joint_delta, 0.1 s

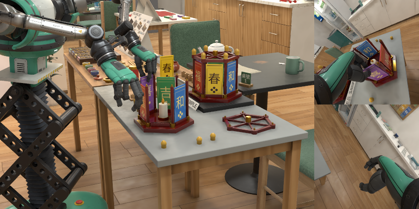R joints -22 107 15 105 65 -53 66, 512 -461 986, 2 -1 -100, 87 -50 2, 50, tips 15 14 124, 24 79 125, 6 80 125, -10 40 66, -22 39 59. L joints 111 34 -120 118 48 -48 79, 470 8 935, 7 -3 -100, -89 44 -7, 0, tips 15 -40 124, 16 -55 125, 6 -44 70, -10 -41 62, -21 -40 55. Torso joints 277. Base. Camera 830 -1666 1398, -18 93 -32, 98 18 -3

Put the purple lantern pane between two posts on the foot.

R500500500500500500500501t500499500i500500500m500501500r500500500l500500500 L505502502503506498496500t501493498i501506498m500500497r500500497l500500499 B500500500
